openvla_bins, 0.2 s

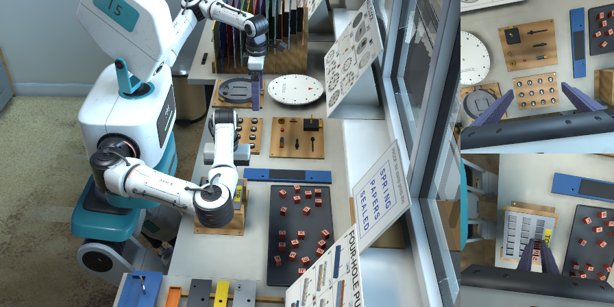R -2 112 1631, 5 78 62, 99 3 -11, 18. L 94 -197 1863, 5 78 62, -12 62 -77, 128. Base. Camera 1958, -5 -78 -62

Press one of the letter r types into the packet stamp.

128 124 125 128 128 128 66 128 128 128 128 128 128 255 128 128 128
